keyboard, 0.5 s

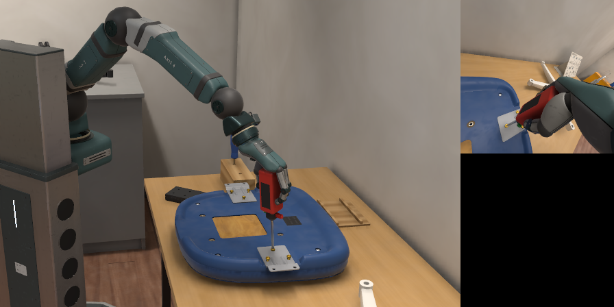R 112 569 1294, 8 99 6, 73 -2 -69, 36, tips 15 21 124, 21 71 125, 5 72 125. Base. Camera 787, 1 34 94, 100 -3 0

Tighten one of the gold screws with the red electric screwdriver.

> a1 s1 e1 x15 thumb 1 0 1
